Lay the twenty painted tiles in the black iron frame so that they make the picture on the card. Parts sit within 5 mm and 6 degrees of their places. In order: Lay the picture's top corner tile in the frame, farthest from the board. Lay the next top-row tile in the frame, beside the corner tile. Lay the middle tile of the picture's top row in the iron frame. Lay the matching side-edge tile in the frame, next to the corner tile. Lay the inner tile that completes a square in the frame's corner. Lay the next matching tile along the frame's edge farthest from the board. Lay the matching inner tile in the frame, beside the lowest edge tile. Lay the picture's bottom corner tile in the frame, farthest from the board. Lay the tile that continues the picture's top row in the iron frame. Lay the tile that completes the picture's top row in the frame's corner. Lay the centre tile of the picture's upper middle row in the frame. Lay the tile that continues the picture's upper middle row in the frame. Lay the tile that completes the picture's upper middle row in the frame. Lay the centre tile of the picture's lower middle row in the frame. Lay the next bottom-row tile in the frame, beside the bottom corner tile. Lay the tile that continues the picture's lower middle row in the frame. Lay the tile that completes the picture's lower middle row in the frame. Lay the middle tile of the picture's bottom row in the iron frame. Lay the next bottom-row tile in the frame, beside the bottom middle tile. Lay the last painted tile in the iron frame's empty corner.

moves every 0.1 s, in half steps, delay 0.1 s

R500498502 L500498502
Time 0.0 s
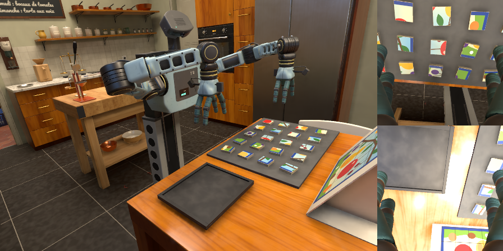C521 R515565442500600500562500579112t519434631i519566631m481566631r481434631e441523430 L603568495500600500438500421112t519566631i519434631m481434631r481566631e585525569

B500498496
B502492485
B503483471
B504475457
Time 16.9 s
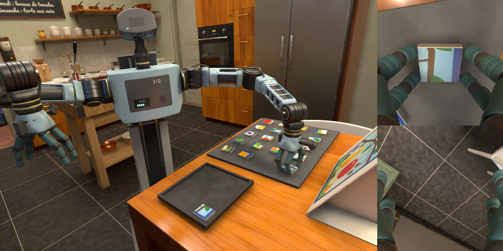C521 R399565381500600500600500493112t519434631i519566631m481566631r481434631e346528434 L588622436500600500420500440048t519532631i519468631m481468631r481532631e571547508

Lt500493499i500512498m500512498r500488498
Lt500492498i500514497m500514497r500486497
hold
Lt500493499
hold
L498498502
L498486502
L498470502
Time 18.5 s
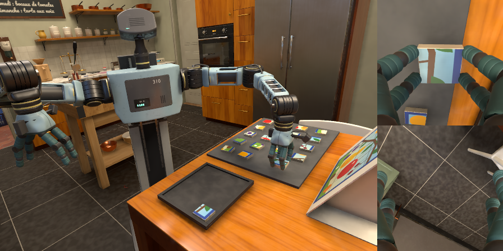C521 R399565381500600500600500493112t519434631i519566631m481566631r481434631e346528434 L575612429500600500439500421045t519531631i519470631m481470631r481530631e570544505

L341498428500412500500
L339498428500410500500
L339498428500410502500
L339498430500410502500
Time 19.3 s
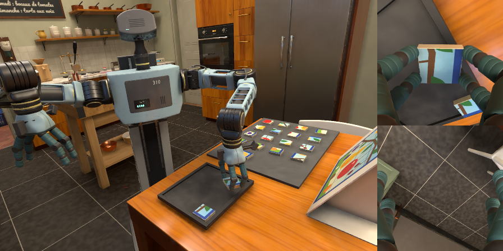C521 R399565381500600500600500493112t519434631i519566631m481566631r481434631e346528434 L525612406500600501530501405045t519531631i519470631m481470631r481530631e553544476

L415514464498428500500
L443512477498446502500
L469508489498468502500
hold
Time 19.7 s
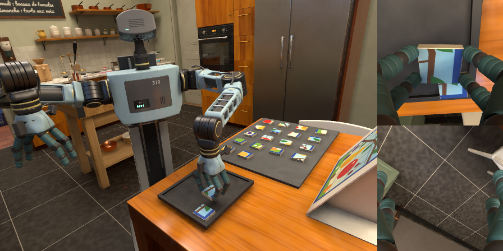C521 R398565381500600501600500493112t519434631i519566631m481566631r481434631e346528434 L509614398501600501566500425045t519531631i519470631m481470631r481530631e541544466

hold
hold
hold
hold
L502498502
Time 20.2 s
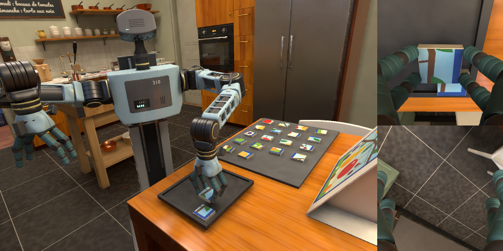C521 R398565381500600501600500493112t519434631i519566631m481566631r481434631e346528434 L507615397500600500571500430045t519531631i519470631m481470631r481530631e540545465

L504498503
hold
L504498503
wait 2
L502512502500498500500
L502526500
L500534500
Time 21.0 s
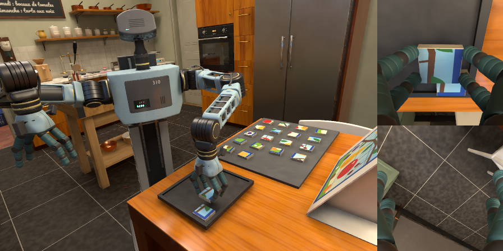C521 R398565381500600501600500493112t519434631i519566631m481566631r481434631e346528434 L507615397500600500571500430045t519531631i519470631m481470631r481530631e540545465

L500532498
L500524500
L500516502498498500500t500495499i500509498m500510498r500491498
L500506502496498497500t500498500i500503500m500503500r500497500
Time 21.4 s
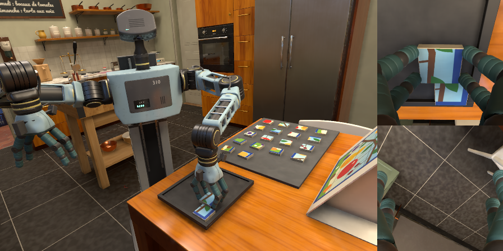C521 R398565381500600501600500493112t519434631i519566631m481566631r481434631e346528434 L507621397500600501572500430045t519531631i519470631m481470631r481530631e539548465

L500498502495500495500t500501500i500499500m500499500r500501500
L497492504488500486500t500503500i500497500m500497500r500503500
L497488504481502481500t500504500i500496500m500496500r500504500
L507490495482502483500r500503500
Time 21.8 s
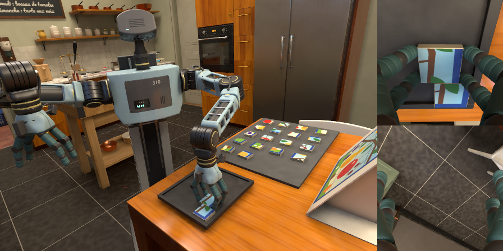C521 R398565381500600501600500493112t519434631i519566631m481566631r481434631e346528434 L507621397503600498572496431048t519532631i519468631m481468631r481532631e539547465

L517492482488500488500
L522496477495500495500
L520500479r500501500
L514500488
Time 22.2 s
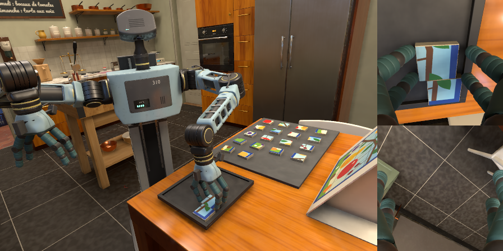C521 R398565381500600500600500493112t519434631i519566631m481566631r481434631e346528434 L509620394511599490571485431054t519535631i519465631m481465631r481535631e539546465

hold
hold
hold
hold
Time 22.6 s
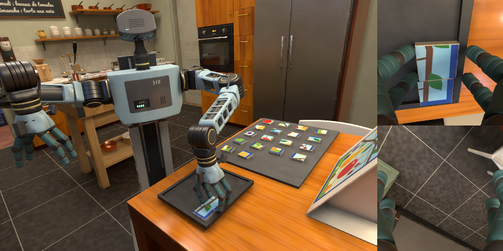C521 R398565381500600500600500493112t519434631i519566631m481566631r481434631e346528434 L511620393511599490571485431054t519535631i519465631m481465631r481535631e538546464

L499484506t500502500i500498500m500498500r500502500
L498470510
L500458514500502500500i500498500m500498500r500502500
L505456519500504500500
L521464536502510500500i500499500
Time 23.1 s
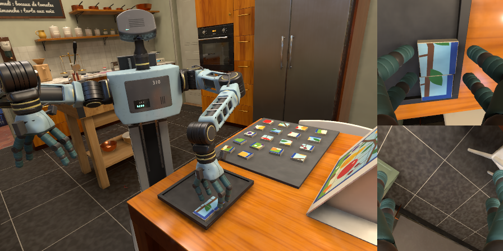C521 R398565381500600501600500493112t519434631i519566631m481566631r481434631e346528434 L510617393511599490571485431057t519537631i519463631m481463631r481537631e540544465

L540478557504518499500
L565488585504526499500
L584494611506534499500
L597498627508540499500
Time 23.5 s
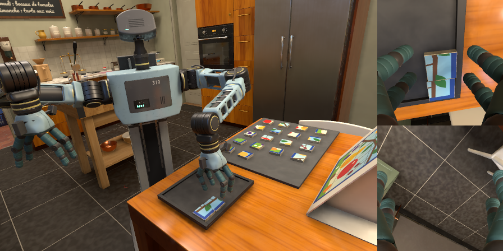C521 R398565381500600501600500493112t519434631i519566631m481566631r481434631e346528434 L515612400511599490565485425058t519537631i519463631m481463631r481537631e548541471

L602500636508544499500
L602500638508544499500
L602500638510544500500e573496641
L602500638510544500500e561500651
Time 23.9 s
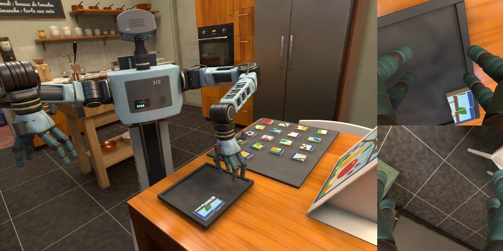C521 R399565381500600501600500493112t519434631i519566631m481566631r481434631e346528434 L530612420509599490547487412058t519537631i519463631m481463631r481537631e564539490

L602502638510544500500e546508655
L602500638508544501500e531516663
L602500638508544501500e514522664
L602500638508544501500
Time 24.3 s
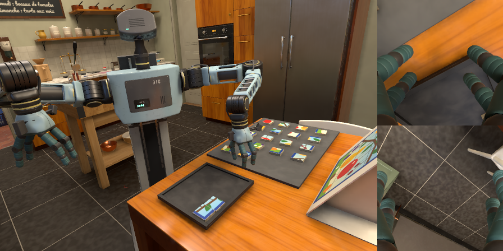C521 R399565381500600501600500493112t519434631i519566631m481566631r481434631e346528434 L546612442507599492524491403058t519537631i519463631m481463631r481537631e572540515

L600502637508546499500
L600502637508546499500
L602502638508544499500
L602500638508544499500
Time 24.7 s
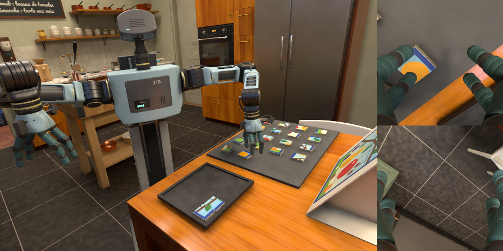C521 R399565381500600501600500493112t519434631i519566631m481566631r481434631e346528434 L562612463505600494500494400058t519537631i519463631m481463631r481537631e570545541

L602500638506544501500e439532618
L604500638506544501500
L602502638506544501500
L602502638506546501500
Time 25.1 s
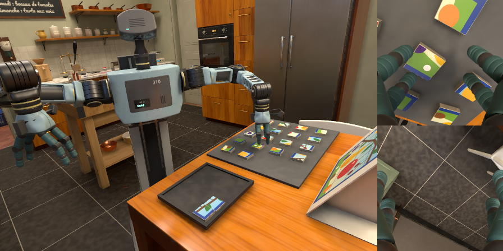C521 R399565381500600501600500493112t519434631i519566631m481566631r481434631e346528434 L578612484503600495476496403058t519537631i519463631m481463631r481537631e561550561

L601502640506546501500e450508559
L601500640506544501500e461508542
L600502637506544501500e471506530
L590508622506544501500e481502519
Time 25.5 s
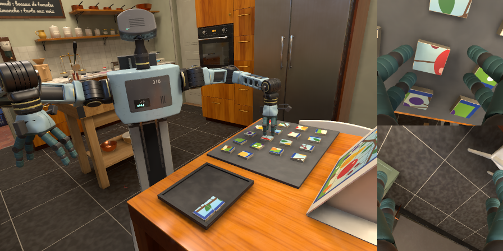C521 R399565381500600501600500493112t519434631i519566631m481566631r481434631e346528434 L594612505501600497453498412058t519537631i519463631m481463631r481537631e553552572

L575514603504544501500
L555514576504536501500
L536512552502528498500
L522506530502516498500
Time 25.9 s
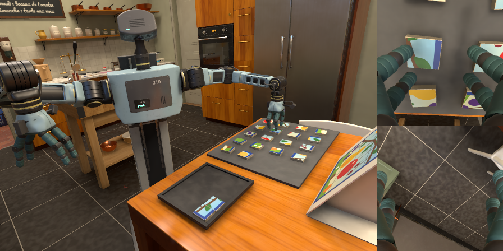C521 R399565382500600500600500493112t519434631i519566631m481566631r481434631e347528434 L607614522499600499434498425058t519537631i519463631m481463631r481537631e551552574

hold
L503500507
hold
hold
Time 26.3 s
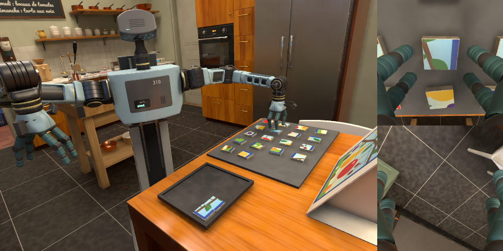C521 R399565381500600500600500493112t519434631i519566631m481566631r481434631e347528434 L609615526499600500429499430058t519537631i519463631m481463631r481537631e551551574

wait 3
L496500499
hold
hold
L498498502
hold
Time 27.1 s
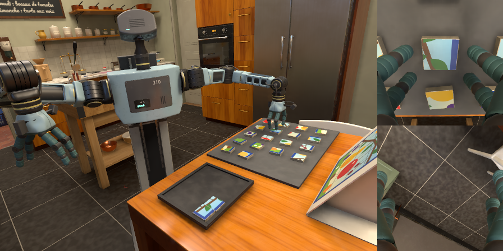C521 R399565382500600500600500493112t519434631i519566631m481566631r481434631e347528434 L609615526499600500429499430058t519537631i519463631m481463631r481537631e551551574

hold
L498518502
L498538500500502498500i500501500m500501500r500499500
L498546500t500496500i500506500m500506500r500494500
L500540500t500495500i500505500m500505500r500495500e503506496
L498526502t500495500i500505500m500505500r500495500e503508496
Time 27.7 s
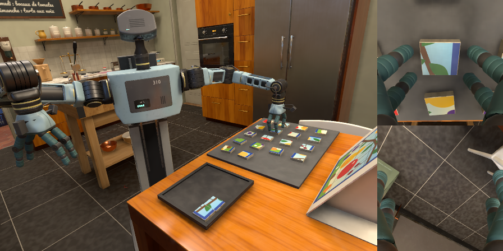C521 R399565382500600500600500493112t519434631i519566631m481566631r481434631e347528434 L609619525500600500429500430057t519537631i519464631m481464631r481536631e551551574

Lt500495500i500504500m500504500r500496500
L498506502t500497500i500505500m500505500r500495500
Lt500495499i500510498m500510498r500490498
Lt500492498i500514497m500514497r500486497
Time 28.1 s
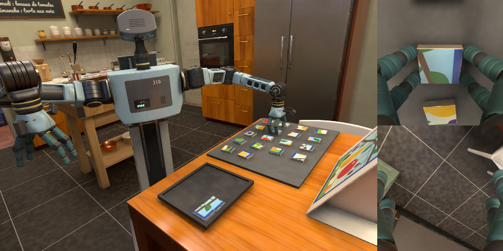C521 R399565382500600500600500493112t519434631i519566631m481566631r481434631e347528434 L609623525500600500428500430046t519531631i519469631m481469631r481531631e551552573

hold
Lt500493499
hold
L498498502
L498484502
L498470502
L496452499500498500500
L491442493500496500500
